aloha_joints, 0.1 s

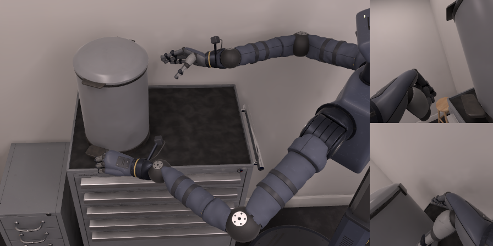R joints 76 6 -80 77 12 -46 142, 690 172 255, 37 85 -37, 92 -39 3, 96, tips 15 -12 123, 21 104 125, 4 106 125, -12 107 122, -28 104 102. L joints 7 67 -14 89 -13 -28 105, 617 581 134, 72 7 -69, -55 -56 -62, 0, tips 21 -44 80, 17 -46 124, 6 -43 74, -10 -40 66, -22 -38 60. Torso joints 830. Camera -167 1145 1272, 44 -55 -71, -76 -65 4
[0.119, 1.167, -0.238, 1.551, -0.220, -0.483, 1.836, 0.00, 0.021, -0.044, 0.080, 0.017, -0.046, 0.124, 0.006, -0.043, 0.074, -0.010, -0.040, 0.066, -0.022, -0.038, 0.060, 1.320, 0.108, -1.398, 1.346, 0.216, -0.804, 2.470, 1.00, 0.015, -0.012, 0.123, 0.021, 0.104, 0.125, 0.004, 0.106, 0.125, -0.012, 0.107, 0.122, -0.028, 0.104, 0.102, 0.830]

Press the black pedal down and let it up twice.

done
